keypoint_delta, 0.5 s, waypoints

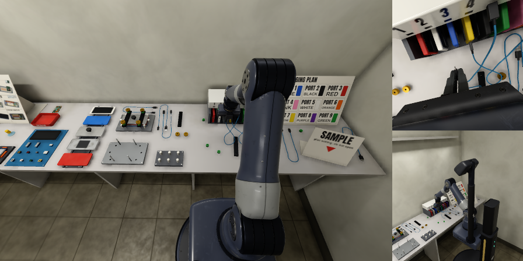R 172 657 587, 1 99 16, 100 0 -2, 6. Base. Head 0 52. Camera 1541, 0 79 61, 100 0 0

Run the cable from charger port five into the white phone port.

R493517509507500498495500498 B500500500 E499499
